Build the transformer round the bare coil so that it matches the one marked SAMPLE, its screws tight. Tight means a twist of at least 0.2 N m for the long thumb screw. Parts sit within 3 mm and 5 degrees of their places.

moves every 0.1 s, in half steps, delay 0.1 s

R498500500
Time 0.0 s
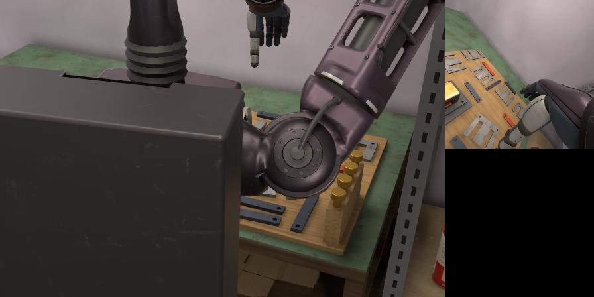C531 R519601502500600500519500598081t513490603i518589604m503590605r489590602l476588586e568539440

hold
Ri501500500r500491501l500498501
Rm501500500r500464495l502480506
Ri502500500m502500500r502446473l505455497
Rr502455456l506448474
Rl504465460
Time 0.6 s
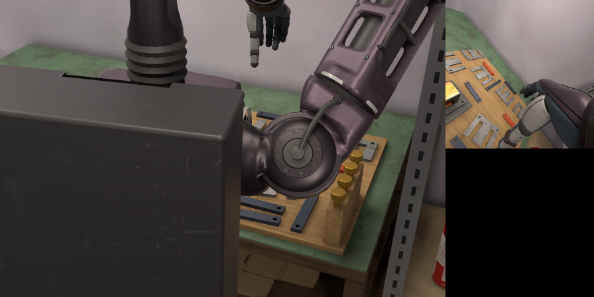C531 R519601502500600500519500598081t513490603i519589604m505590605r490544589l479556590e568539440

Rr501496480
Rl500499487
Rt500501500i500499500m500499500r500501495l500501495
R494506502t500512501i500485501m500488500
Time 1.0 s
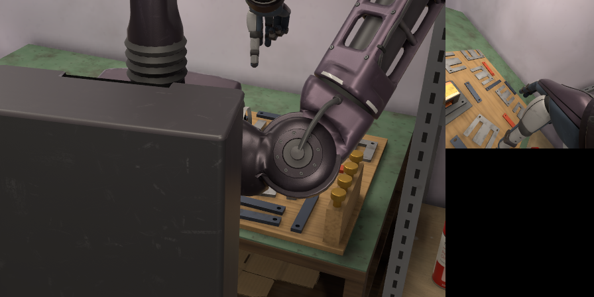C531 R519601502500600500519500598081t513489603i520589604m505590605r492533559l482532553e568539440

R489520509500502500500
R483542521500506500500t500514501i500487500m500488500
R474564533500508498500t500512500i500489500m500488500
R466584542500510498500t500513500i500489500m500488500
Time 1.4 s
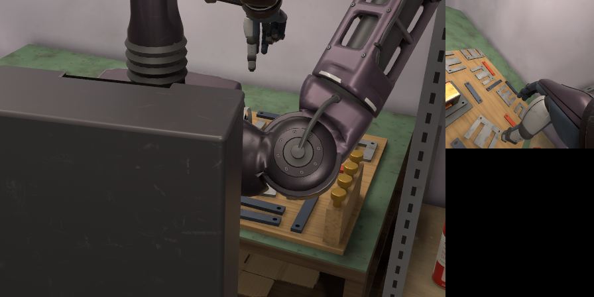C531 R518606504499600500521500598062t513501604i520574605m505578605r492534555l482533550e566540444

R461602550500512500500t500506500i500495500m500488500e439540581
R459610554502512500500t500505500i500495500m500495500
R457612556502512500500t500503500m500496500e453588587
R457612556502512500500e473624585
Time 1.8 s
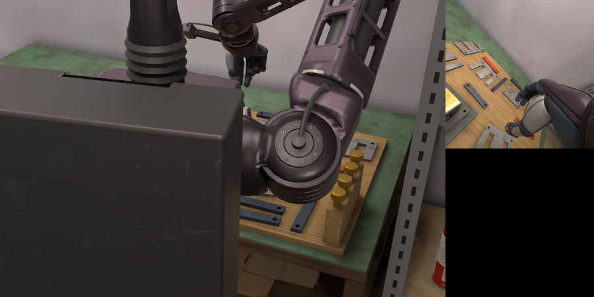C531 R509629516500600500530500595040t513512605i520565605m505565605r492534555l482533550e551554465

R459612556502514500500t500501500e472634573
R461604550502514500500t500506499i500496499m500496499r500500499l501500499
R464590542502512500500t500501500i500499500m500499500r500499500l501500500
R472570532502508500500t500501500i500501500
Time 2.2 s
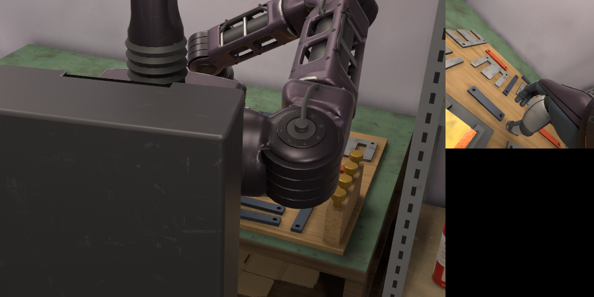C531 R501652527500600499539501592033t513516604i520561605m505562605r492534555l482533550e543578477

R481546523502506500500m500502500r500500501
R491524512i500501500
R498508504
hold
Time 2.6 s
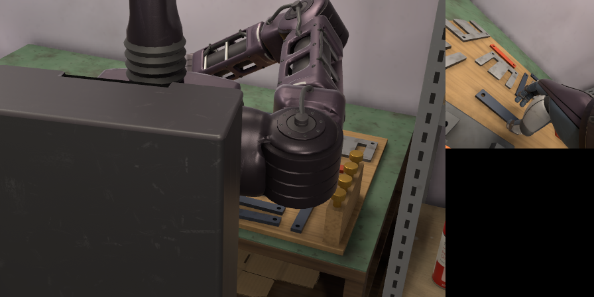C531 R497661532500600499543501590034t513516604i520563605m505563605r492534556l482533550e539584479

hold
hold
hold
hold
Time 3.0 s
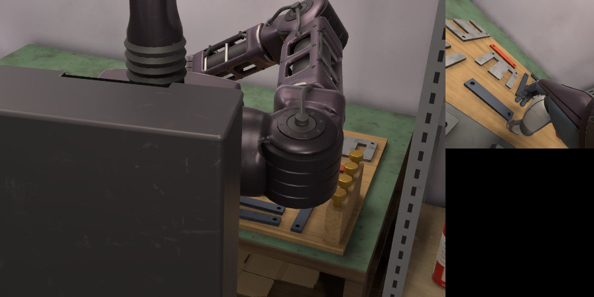C531 R497661532500600500543500591035t513516604i520563605m505563605r492534556l483533550e539584479

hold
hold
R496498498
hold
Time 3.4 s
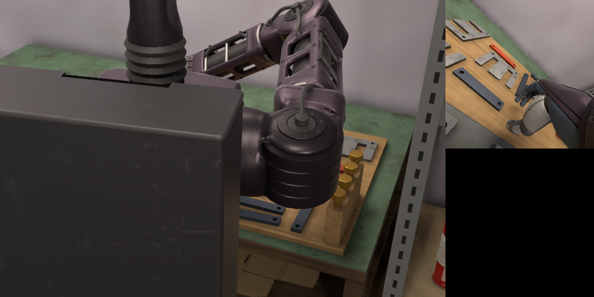C531 R497661532500600500543500591035t513516604i520563605m505563605r492534556l483533550e539584479

hold
R496498500t500498500i500501500m500501500
R486498505i500502500
R473496512m500501500
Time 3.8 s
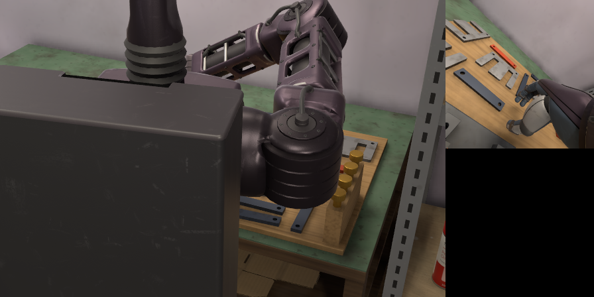C531 R497661532500600500543500590036t513515604i520563605m505564605r492534556l483533550e538584479

R454496525e470536506
R440498533e456552507
R446502529e458550506
R463504520
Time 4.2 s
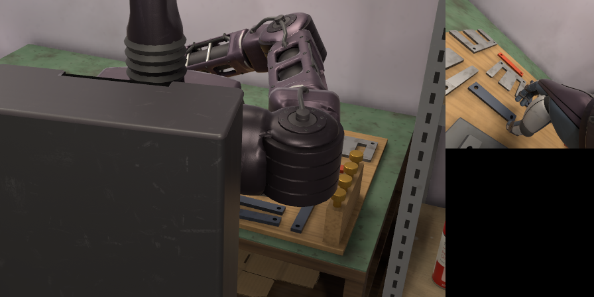C531 R486660538500600499543501590038t513514604i520565605m505564605r492534556l483533550e529593480

R481502509e484520499
Re498512500
hold
hold
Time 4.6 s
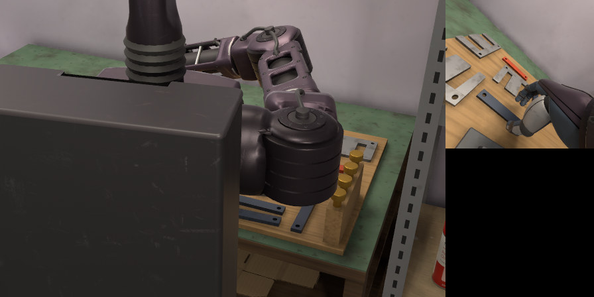C531 R484661540500600500543500590038t513514604i520565605m505564605r492534556l483533550e527596480

hold
hold
hold
R500510500500500498500
R500522500500500496500
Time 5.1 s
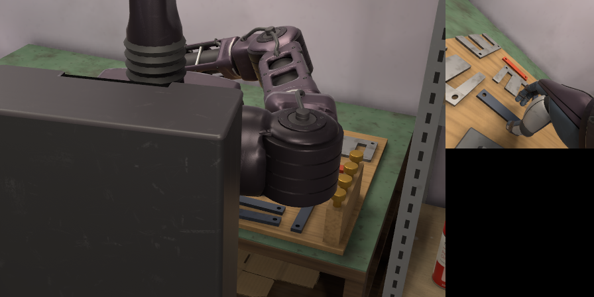C531 R484661540501600500543500590038t513514604i520565605m505564605r492534556l483533550e527596480

R498532500e494538498
R498536500502500498500e498546496
R500530498502500498500e496538498
R498518498e500524496
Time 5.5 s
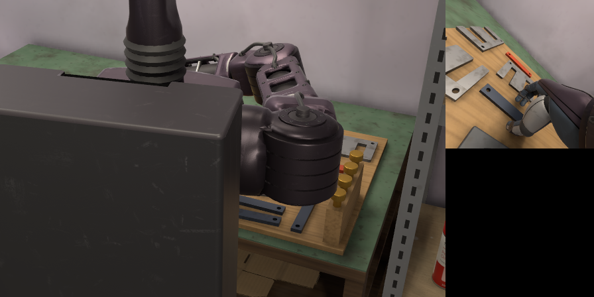C531 R484669540502600500543499590038t513514604i520565605m505564605r492534556l483533550e526604480

hold
hold
hold
R500498500500500502500
R500494498500500506500e516504499
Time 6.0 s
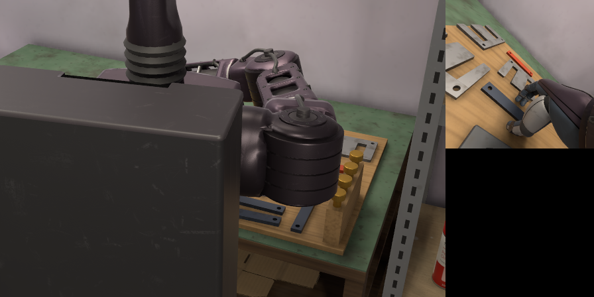C531 R484669540502600501542498591037t512514604i520565605m505564605r492534556l483533550e526605480

R498492494e512510501
R497496490e508510498
R495504490e502514498
R496512496e500518496
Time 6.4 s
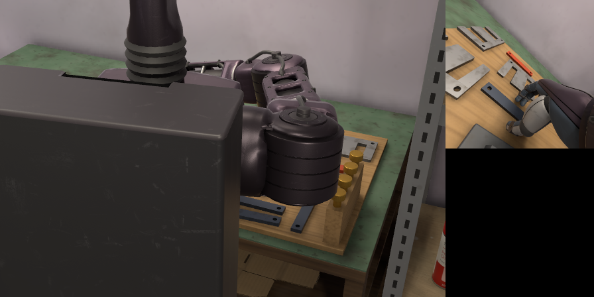C531 R483668539500600500542500591038t512514604i520565605m505564605r492534556l483533550e528607479

R498514498e498520496
R500514498e500518496
Re502512496
hold
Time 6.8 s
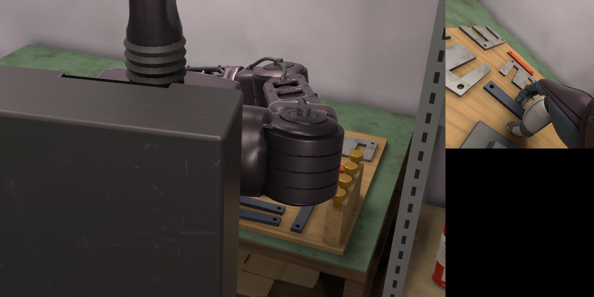C531 R483669539499600501542500591038t512514604i520565605m505564605r492534556l483533550e528610479

R500516500
hold
Rm500501501
R500514498t500505500i500495500m500496500
R498508498500500496500
R498502498500500492500
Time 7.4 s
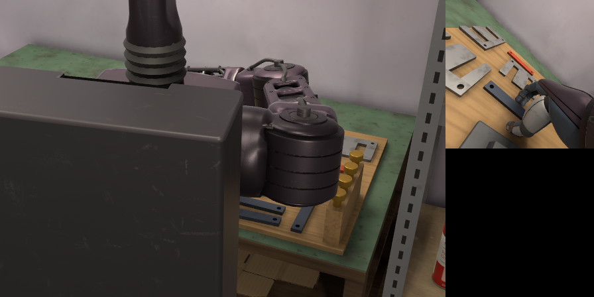C531 R483669539499600501542500591038t513514604i520564605m505564605r492534556l483533550e528610479

Ri500495500m500496500
R500502500t500505500i500495500m500501500
Ri500495500
Rt500502500i500499500m500499500
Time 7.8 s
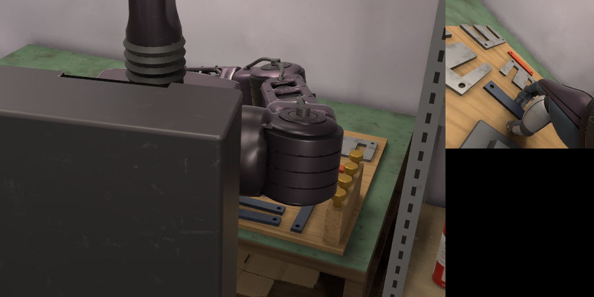C531 R483669539502600501542499591032t512515604i520559605m505560605r492534556l483533550e527610479

Rt500504500i500499500m500497500r500500498l500500499
Rl500500498
Rt500506499i500498499m500497499r500500497
R500510500t501513498i499495499m500495499l500500498
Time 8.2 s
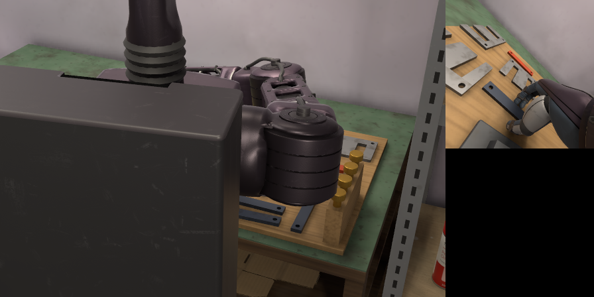C531 R483669539502600501542498591030t512515605i520557606m505558605r492534554l482533549e527610479

R500518500t502521495i499491497m500491497r500500498l500500498
R502520500t503525493i499490497m500491497r500500498
Rr500500498l501501498
Rt503522494i499494499m500495499r500500498
